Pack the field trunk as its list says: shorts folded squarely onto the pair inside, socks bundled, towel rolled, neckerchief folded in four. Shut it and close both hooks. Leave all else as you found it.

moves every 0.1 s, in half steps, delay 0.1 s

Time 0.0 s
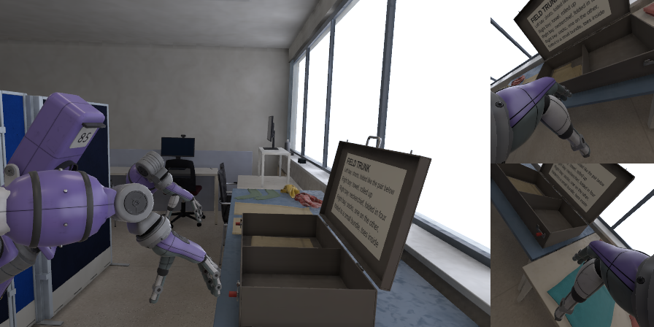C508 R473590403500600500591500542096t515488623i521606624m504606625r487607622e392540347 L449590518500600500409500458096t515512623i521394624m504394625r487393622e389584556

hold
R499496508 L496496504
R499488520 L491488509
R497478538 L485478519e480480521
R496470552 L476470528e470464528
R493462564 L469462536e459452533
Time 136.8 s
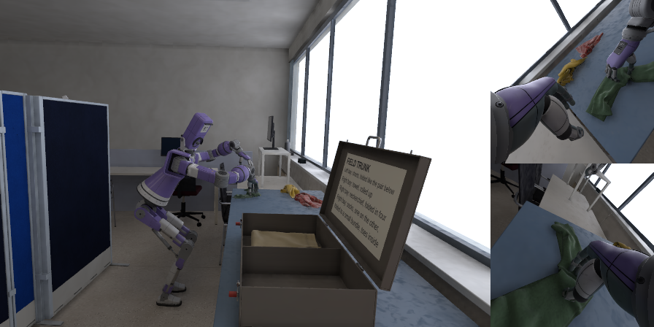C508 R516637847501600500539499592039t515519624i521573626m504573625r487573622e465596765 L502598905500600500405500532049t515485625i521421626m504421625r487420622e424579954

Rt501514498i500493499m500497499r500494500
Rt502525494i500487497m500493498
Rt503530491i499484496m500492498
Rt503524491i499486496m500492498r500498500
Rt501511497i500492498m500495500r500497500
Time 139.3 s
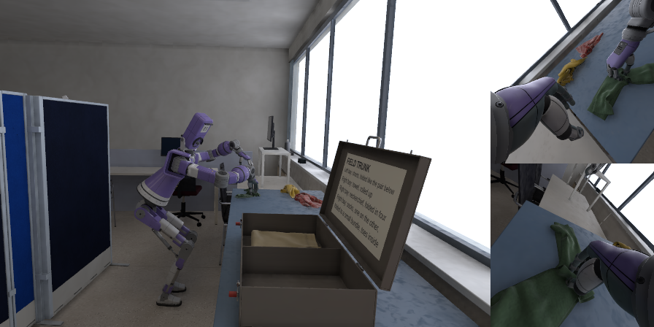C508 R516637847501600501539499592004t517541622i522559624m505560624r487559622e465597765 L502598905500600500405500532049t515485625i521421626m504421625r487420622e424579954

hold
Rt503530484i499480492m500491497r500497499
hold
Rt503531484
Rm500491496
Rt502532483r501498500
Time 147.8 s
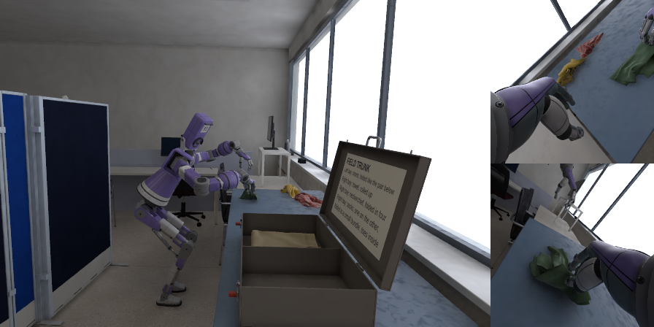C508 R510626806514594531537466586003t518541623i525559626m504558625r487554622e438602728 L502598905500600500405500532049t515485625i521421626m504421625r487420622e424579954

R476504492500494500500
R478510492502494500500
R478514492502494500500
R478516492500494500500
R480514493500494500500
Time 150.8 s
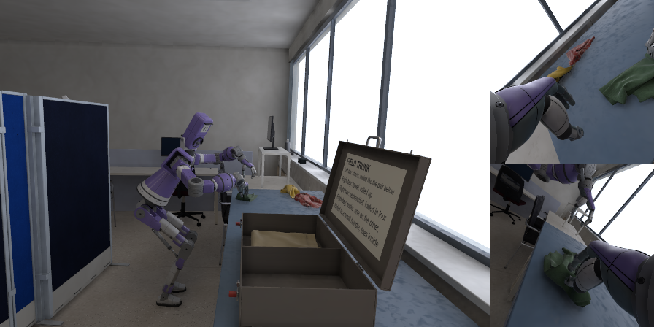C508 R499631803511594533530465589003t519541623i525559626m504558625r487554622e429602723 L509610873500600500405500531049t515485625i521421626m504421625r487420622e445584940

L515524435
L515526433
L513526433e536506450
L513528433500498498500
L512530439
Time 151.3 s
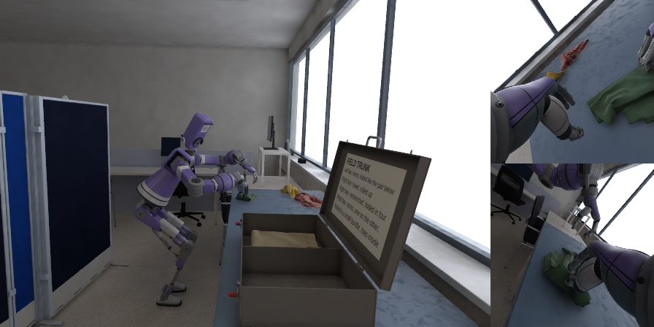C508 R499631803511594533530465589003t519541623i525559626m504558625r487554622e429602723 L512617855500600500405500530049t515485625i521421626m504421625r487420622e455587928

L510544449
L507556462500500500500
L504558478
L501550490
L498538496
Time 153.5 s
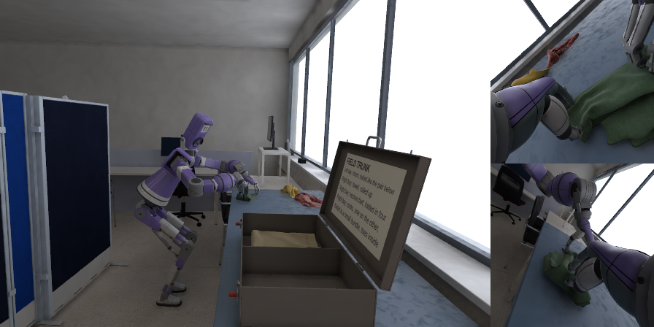C508 R499631803511594533530465589003t519541623i525559626m504558625r487554622e429602723 L515636842500600500404500529049t515485625i521421626m504421625r487420622e458597918

L498504502
L494504502500498500500
L490502501500494500500
L488502501500492500500t500501500
L484504503500492500500
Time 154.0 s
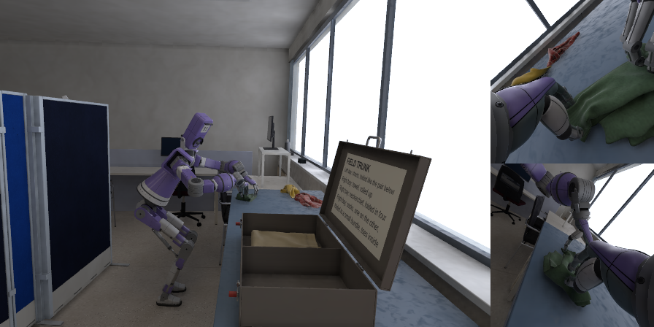C508 R499631803511594533530465589003t519541623i525559626m504558625r487554622e429602723 L513637843500600500404500527049t515485625i521421626m504421625r487420622e458598918

L482504503500490500500
L480502503500490500500
L480502501500490500500
L480504501500490500500
L480504501502490502500t501502500
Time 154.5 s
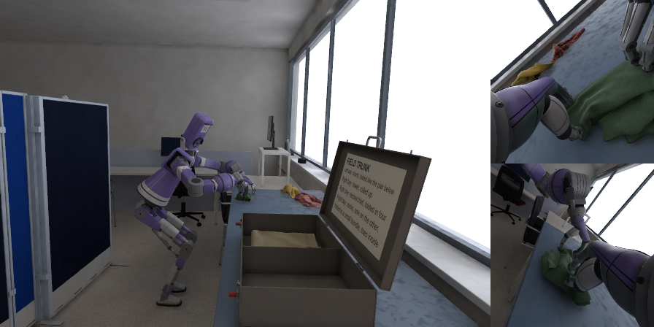C508 R499631803511594533530465589003t519541623i525559626m504558625r487554622e429602723 L508637843501600500402501518049t515485625i521421626m504421625r487420622e457599919

L478502502502490502500
L480502503500490500500
L480504503500488500500
L480504503500488500500m501499500
L480502501500490500500
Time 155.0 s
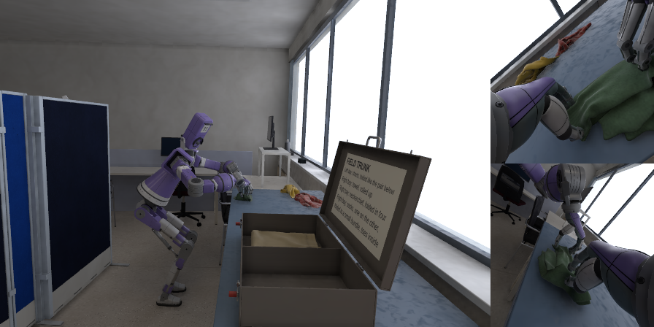C508 R499631803511594533530465589003t519541623i525559626m504558625r487554622e429602723 L503637844501600500400500508050t515486624i521421626m504421625r487420622e457600918

L484502501500492500500
L486504501500494502500
L490502501i500500499
L494502500502498500500m499501500
Lt500502499
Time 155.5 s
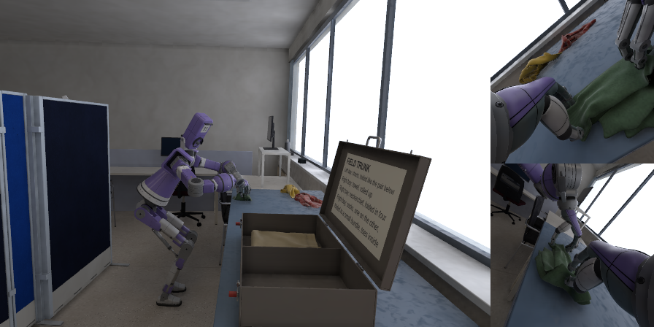C508 R499631803511594533530465589003t519541623i525559626m504558625r487554622e429602723 L499637844500600500400500502050t515486624i521421625m505420625r487420622e457601918

hold
Li500500501
Lt499501500
L500502500t499500501
L500504500
L500506500t500499501
hold
Lt500497500i500502500m500501500r500504500
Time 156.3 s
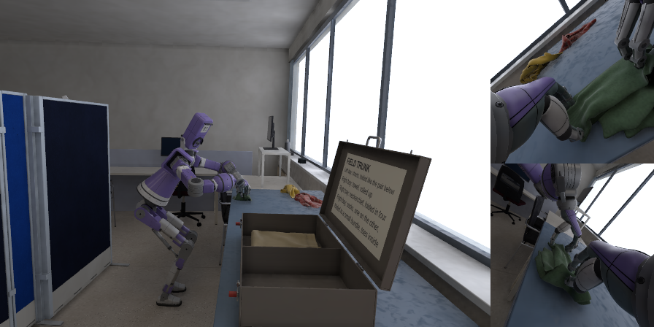C508 R499631803511594533530465589003t519541623i525559626m504558625r487554622e429602723 L499637844501600501400501502051t515487624i521421626m504421625r487420622e457601918

Lt501491499i500506499m500503499r500506500
Lt501484498i500509499m500505499
Lt501485498i500509499r500504500
L500506502t501487498i500508499m500505500r500504500
Lt500495499m500505500r500506500
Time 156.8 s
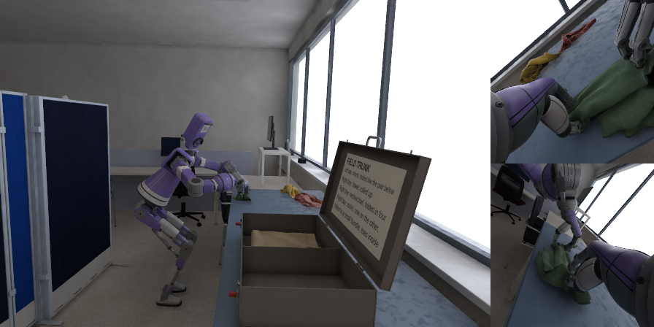C508 R499631803511594533530465589003t519541623i525559626m504558625r487554622e429602723 L499637844501600501400501502030t516472623i521429625m504426624r487427622e457601918

L500506500t500500501i500502500r500506500
L500506500t499503501r500505500
Lt499504501i500500501m500501501
Lr500503500
L500508500t500504501i500499501r500501500
Lt500506501i500496500m500498500r500496500
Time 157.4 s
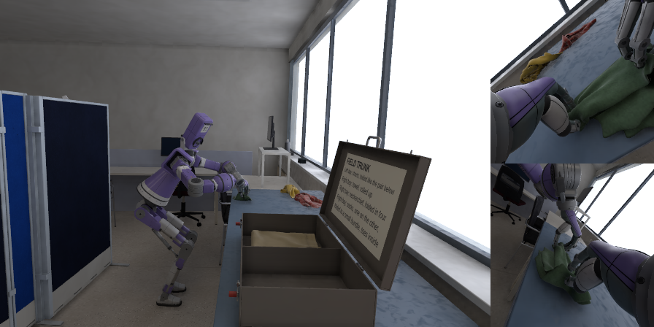C508 R499631803511594533530465589003t519541623i525559626m504558625r487554622e429602723 L499637844501600501400501502025t515471623i521433625m504430625r487435622e457601918

L498508500500500502500t500508501i500494500m500496500r500492500
L498506500t500508501i500493500m500495500r500491500
Lt500508501i501494501m500496501
Lt500508501i501495501m501497501
Lt500505501i501498501m501500501r500501500
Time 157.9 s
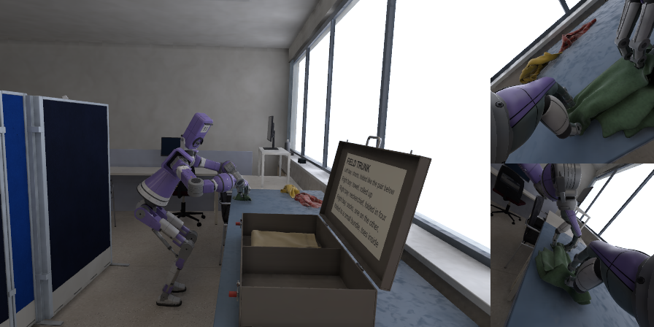C508 R499631803511594533530465589003t519541623i525559626m504558625r487554622e429602723 L499637844501600500400501502036t515478624i521427625m504426625r487426622e457601918

Lt500497500i500501500r500506500
Lt501490499i499504500m500502500
Lt501484497i499507499m500503499
Lt502477494i499512497m500506498
Lt502479493i500513497m500507498r500502500
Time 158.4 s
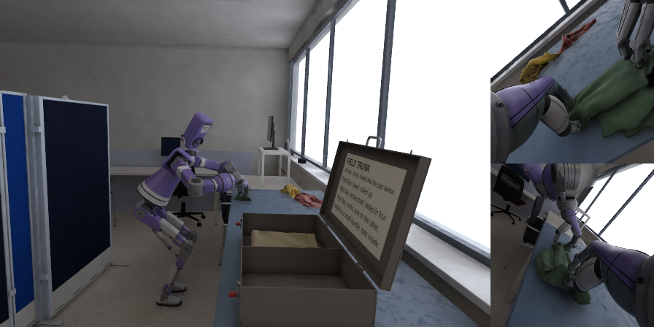C508 R499631803511594533530465589003t519541623i525559626m504558625r487554622e429602723 L499637844501600500400501502024t515469622i521431625m504429625r487431622e457601918

Lt502484495i500511498m500507499r500503500
Lt500494499i500506499r500504500
L500506500t500500501i500503500m500502501r500504500
Lt499504502i500501500r500504500
Lt499511504i500497502m500498502
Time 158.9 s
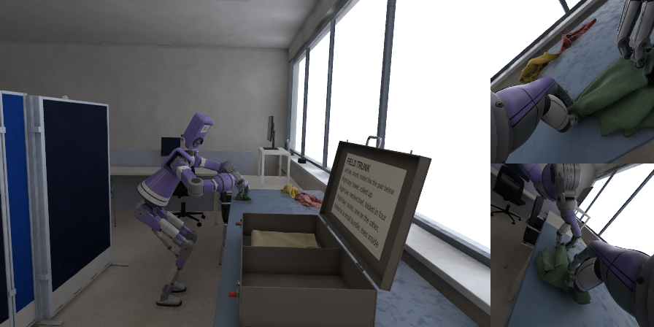C508 R499631803511594533530465589003t519541623i525559626m504558625r487554622e429602723 L499637844501600500400501502006t516458620i521438624m505436624r487436622e457601918

Lt499511504i500496502r500502500
Lt499509502
Lt500507501r500498500
Lt500507501r500495500
L500508502r500495500
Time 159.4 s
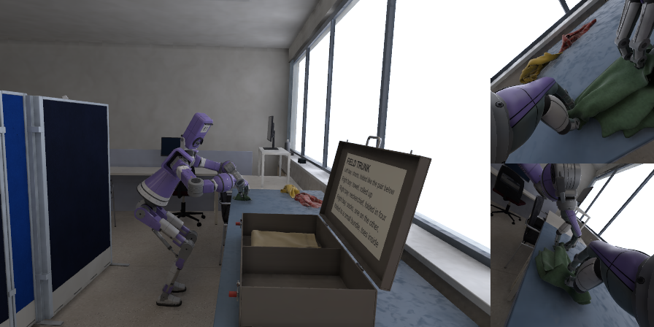C508 R499631803511594533530465589003t519541623i525559626m504558625r487554622e429602723 L499637844501600500400501502017t515468623i520437625m504435625r487437622e457601918

Lt500503501i501499500m499500500r500498500
Lt500503501i501498501m499500501
L500506500t500501500i500499500r500505500
Lt501491498i500505499m500502499r500506500
Lt502481494i499511497m501505498
Lt502476491i499513496m501507497
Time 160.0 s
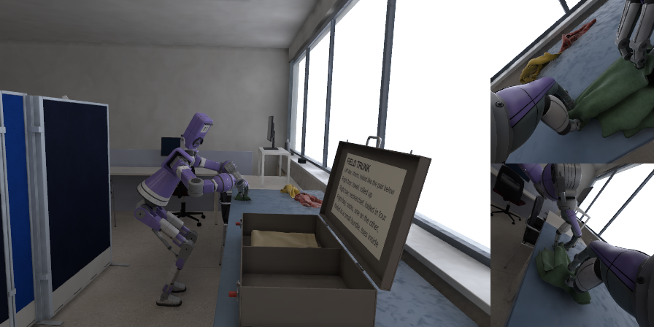C508 R499631803511594533530465589003t519541623i525559626m504558625r487554622e429602723 L499637844501600500400501502017t515468623i521437625m504436625r487438622e457601918

Lt503474488i499515494m500508497r500502500
L500506502t502480491i500513495m500506498
L500506502t502482492i500512496r500502500
Lt502483493m500504499r500502500
L500508500t501486495i500510497m500503500r500502500
Lt500490497i500508498
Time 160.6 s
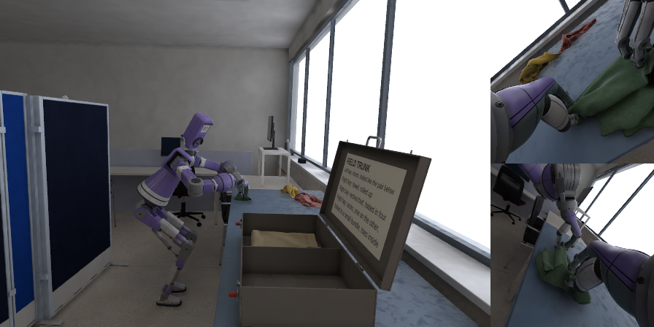C508 R499631803511594533530465589003t519541623i525559626m504558625r487554622e429602723 L499637844501600500400501502003t517459622i521441624m504441623r487442622e457601918

Lt502480491i499514495m500506498r500502500
Lt503472486i499519493m501509497
L500506500t503472485i499519492
L500506502t503472485
Lt503471484i499520491m500509496r500502500
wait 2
Li504521492
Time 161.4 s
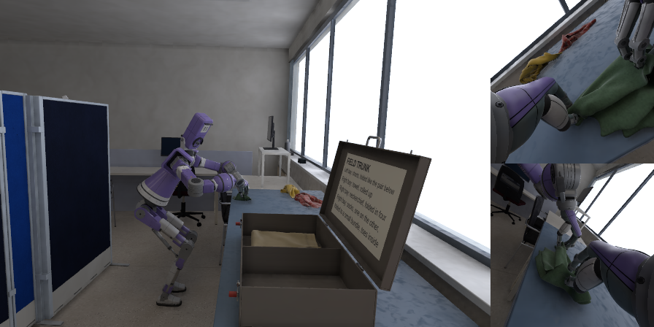C508 R499631802511594533530465589003t519541623i525559626m504558625r487554622e429602723 L499637844501600500400501502002t515458622i516441624m504442624r487445622e457601918

hold
Lt504471484
Lt501470484m500510496r500501499
Lt501469484
Li491518492r500502500
Lm501511495
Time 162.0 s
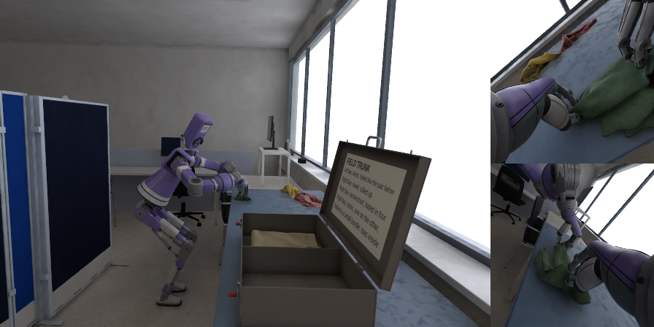C508 R499631803511594533530465589003t519541623i525559626m504558625r487554622e429602723 L499637844501600500400501502001t519459623i529444625m503442625r487447622e457601918

Lt501468483
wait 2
L498502498
L498494498
L500484496
L500474496
L500468496
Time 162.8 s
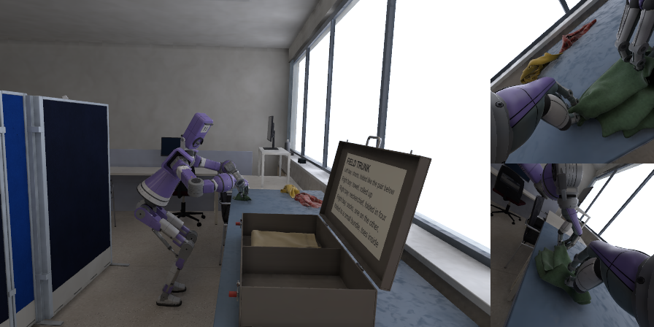C508 R499631803511594533530465589003t519541623i525559626m504558625r487554622e429602723 L499635844500600501400500502001t519459623i530444625m504442625r487447622e458601917

L500468496
L500468494
L498468494
L494468496500498500500
L486476495500494500500
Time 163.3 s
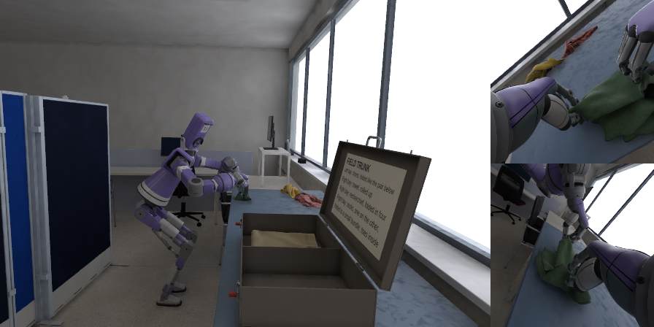C508 R499631803511594533530465589003t519541623i525559626m504558625r487554622e429602723 L499626843500600501400500502001t519459623i530444625m504442625r487447622e460597915

L478484494500488500500e509484491
L472492496500484500500e509476491
L470500496500482502500e509474493
L470506498500484502500e509474493
L474516500500486502500e506478496
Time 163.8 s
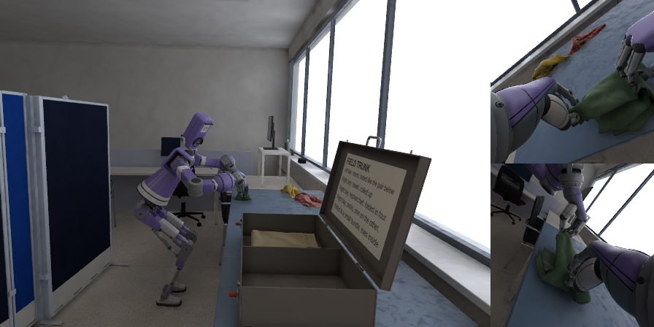C508 R499631803511594533530465589003t519541623i525559626m504558625r487554622e429602723 L492624842500600500401500489001t519459623i530444625m504442625r487447622e462592913

L484524501500490500500e504478500
L492528503500494500500e500482504
L496530506500496500500e498488506
L500526506e498492506
L500520504500498500500e500494504
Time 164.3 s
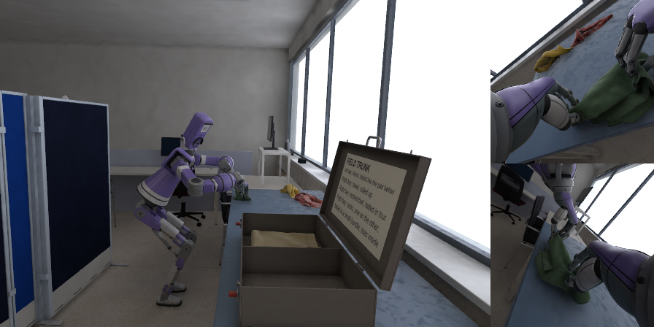C508 R499631803511594533530465589003t519541623i525559626m504558625r487554622e429602723 L489631842500600500402500482001t519459623i530444625m504442625r487447622e462587913

L500514502
L500508502
L500504502
hold
hold
hold
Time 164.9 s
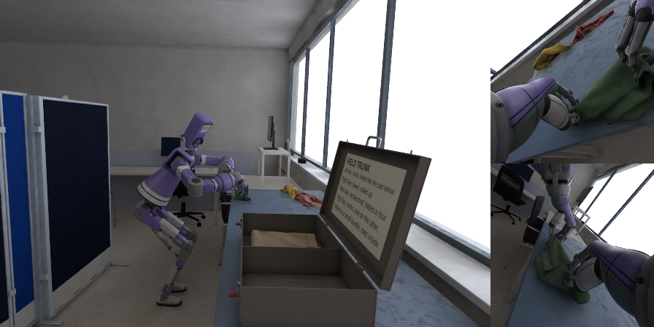C508 R499631803511594533530465589003t519541623i525559626m504558625r487554622e429602723 L489633843500600500402500481001t519459623i530444625m504442625r487447622e462587914

L498500500
Rt500526488i495482493m500491496r500500499 L494500500t500475488i490515494m500508496r500499500
Rt498507496i497494497m500499498r500506500 L492500499t498494497i491505498m500501499r500493500
R500498500t497496501i497499499m500501500 L494500500t497505501i494499500m500499500
Rt497487501i499505499m500507500r500509500 L496500500t499514502i498493500m501492501r501492499
R500498500t498485501i499508500m500508500r500509500 Lt500515502i499491500m501491501r500491500
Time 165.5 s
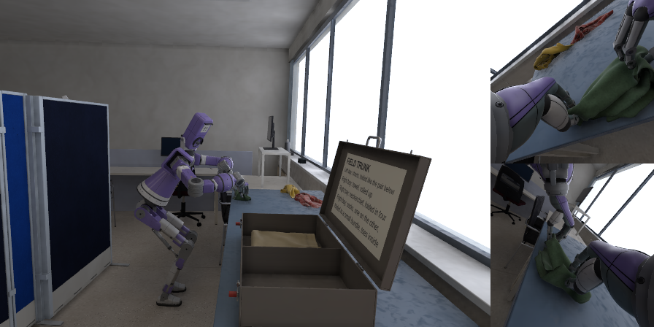C508 R499631803511594533530465589007t516538624i521560625m504560625r487559622e429602723 L488633843500600500402500481006t515462623i522441625m504441625r487441622e462587914

R500498500t498487500i500508500m500507500r500506500 Lt500512501i499492500r500493500
Rt500496500i500503500m500503500 Lt500503500i500497500m500498500
Rt500501500m500499500 Lt500499500
Rt501500500i500501500m500502500r500503500 Lt500501500i500499500m499499500r500497500
Rm500502500 Lt500501500i500498500m500498500
Rt500499500
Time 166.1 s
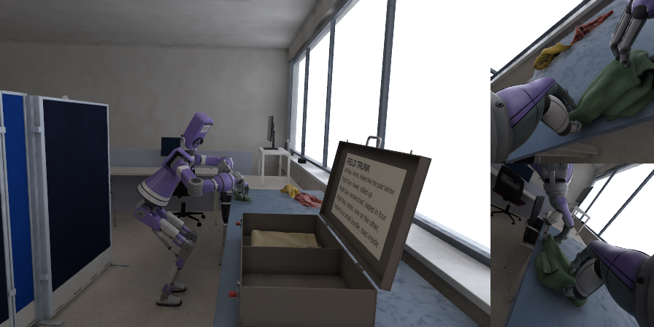C508 R499631803511594533529465589027t515526624i521567625m504567625r487568622e429602723 L488633843500600500402500481026t515474624i521433625m504433626r488432622e462587914

hold
R500498500t500497500i500503500m500503500r500503500 Lt500502500i500498500m500498500r500498500
Lt500503500i500497500m500497500r500497500
hold
Ri500501500
Rt500497500i500503500m500503500r500503500 Lt500502500i500499500m500498500r500498500
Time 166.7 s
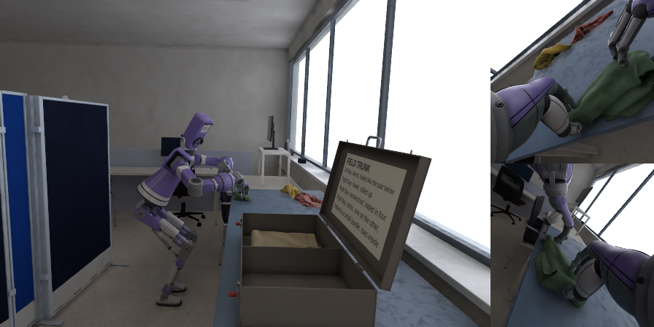C508 R499631803511594533529465589034t515522624i521571625m504571625r487572622e429602723 L488633843500600500402500481034t515477624i521428625m504429626r487428622e462587914

R500498500i500503500 Lt500503500i500497500m500497500r500497500
Lt500503500
hold
Rt500497500i500503500m500502500r500503500 Lt500502500i500499500m500498500r500499500
Rt500497500i500503500m500503500 Lt500504500i500497500m500497500r500497500
R500498500
hold
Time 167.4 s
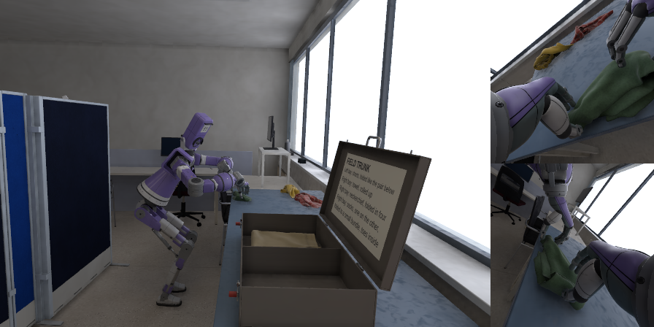C508 R499630803511594533529465589043t515518624i521576625m504576625r487576622e429602723 L488633843500600500402500481042t515481624i521425625m504424626r487424622e462587914

hold
hold
R500490498 L500490500
R500476496 L500476500
R500460494 L500460500e504460500
R499450492 L500452500e504442500
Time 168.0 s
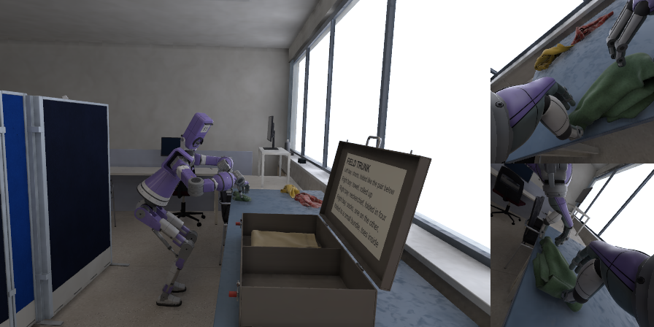C508 R499628802511594533530465589045t515517624i521577625m504577625r487577622e430601723 L488631843500600500402500481046t515484624i521423625m504423626r487422622e462586914

R497444482 L502448498e502440498
R498444474 L504452494t500502500i500498500m500498500r500498500e500442496
R500458476498506502500 L504464494500512502500t500507500i500492500m500492500r500492500e496460506
R499476482494512504500 L504478494500524500500t500513500i500487500m500487500r500487500e491478519
R497488486492514505500 L504488496500532500500t501512500i500488500m500488500r500488500e488492527
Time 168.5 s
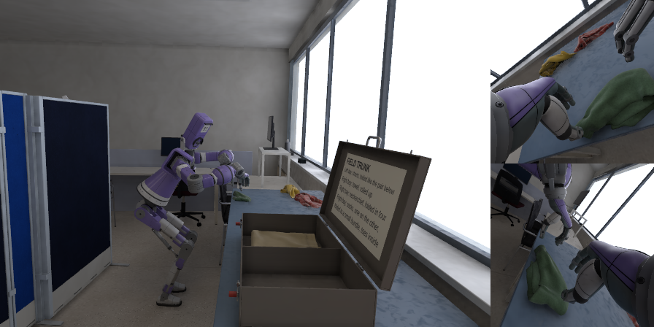C508 R499614797511594532531466589045t515517624i521577625m504577625r487577622e429596721 L488619842500600500401500484051t514486624i521420626m504420626r487420622e462572914

R497488486494514506500 L504490496500534500500e488500523
R497490484494514506500 L502490496500534500500e488504525
R497488480494516506500 L504488494500534500500t500501500e488500523
R498488478492516505500 L504488494498536500500e486500525
R498488476492514505500 L504490496498534500500
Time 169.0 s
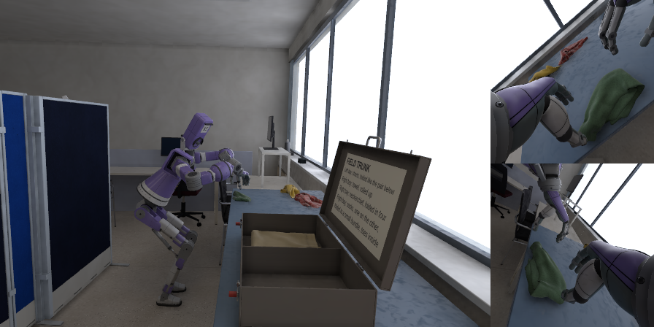C508 R498611793510596525545474585045t515517624i521577625m504577625r487577622e427592719 L489616841500600501401500515074t515498624i521408626m504409626r487408622e460571920

R498488476494516506500 L504492496500534500500
R496486476494516506500 L506490494500534500500
R496486476492514505500 L505490492500534500500
R498486476492514505500 L507492492498536500500
R498488476494514506500 L506492494498534500500
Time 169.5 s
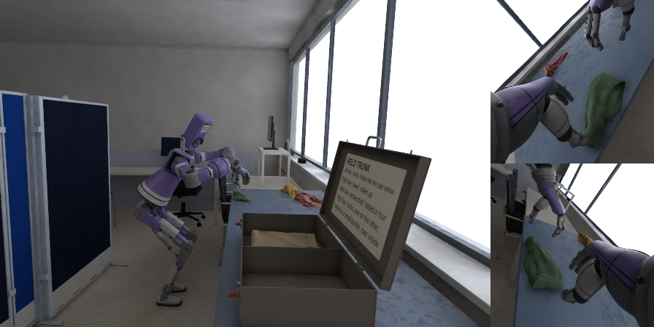C508 R497608786508598516557482580045t515517624i521577625m504577625r487577622e424588717 L490613839500600501411500545074t515498624i521408626m504409626r487408622e457572925

R498488476494516506500 L506492494500534500500
R496488474492516503500 L505490492500534500500
R496488476492516505500 L505490492500534502500e498498504
R498486476492516505500 L504490494500534500500e498498504
R498488476494514506500 L506492494500534500500
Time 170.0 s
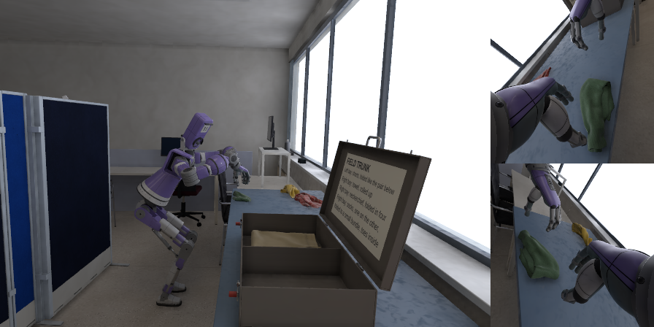C508 R496605779506599509569490572045t515517624i521577625m504577625r487577622e422585716 L492611837500600500429500571074t515498624i521408626m504409626r487408622e456573927

R498488476494514506500 L506492494500536500500
R498486476494514506500 L505492492500534500500
R498488478492514503500 L504492494500530500500
R497490482494512504500 L504494496500524500500
R497494488496508504500 L502496496500518500500
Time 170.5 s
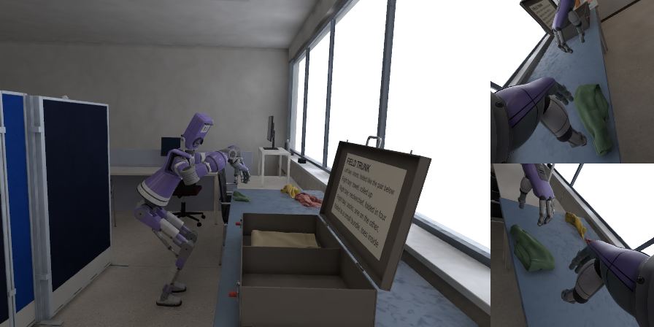C508 R495601772502600502578497562045t515517624i521577625m504577625r487577622e422583715 L493609836500600501454500589074t515498624i521408626m504409626r487408622e457574926

R501496492498504502500 L502496496500512500500
R500498494 L502498498500508500500
L500500500
hold
hold
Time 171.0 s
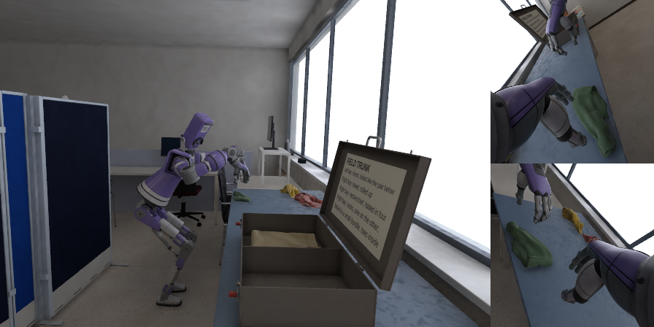C508 R495600770500600500581500559045t515517624i521577625m504577625r487577622e422582715 L494608835500600500464500593074t515498624i521408626m504409626r487408622e457575924

L500506494t500499500i500501500m500501500r500501500
L499514486500502502500t500495500i500502500
L498522478500506502500t500499500i500501500e509506485
L498528472500510500500t500495500i500503500m500502499e511510481
Re500494500 L496532466498510500500t500501500i499500500m500500499e514514475
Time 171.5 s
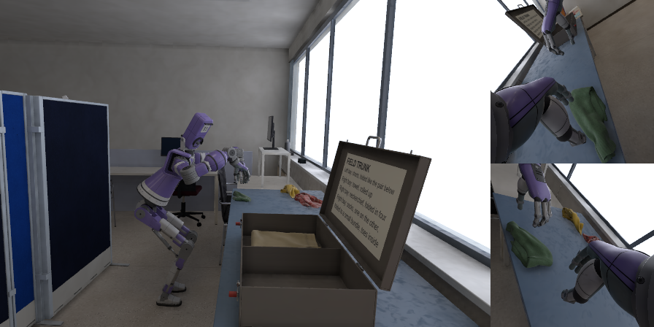C508 R495600770500600500581500559045t515517624i521577625m504577625r487577622e422582715 L493611832499600500467499594071t515495624i521410626m504409626r487409622e459576922

L497538462498512500500i500499500
L498540466498512498500i500499500m500499500
L496546470500510500500
L498548478500506500500t500501500
L499550488
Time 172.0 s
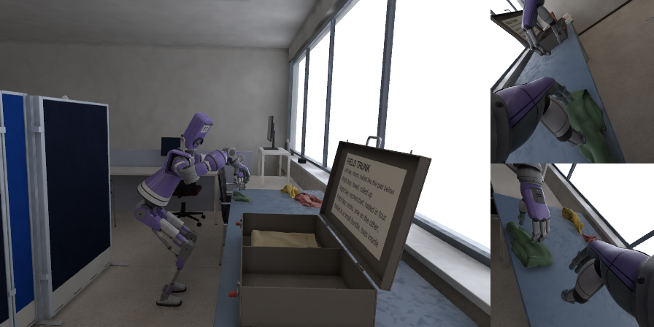C508 R495600770500600500581500559045t515517624i521577625m504577625r487577622e421582715 L492622823499600500476500597071t515496624i521410626m504409625r487409622e462581916

L500546496
L500540498
L500530500
L500518500e498502504
L500510500
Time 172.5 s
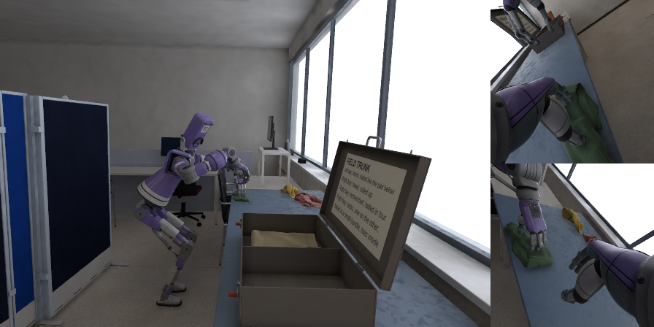C508 R495600770500600500581500559045t515517624i521577625m504577625r487577622e421582715 L493632822500600500477500597072t515496625i521410626m504409625r487409622e462588915

hold
hold
hold
L498502500
L498506500
L500510502
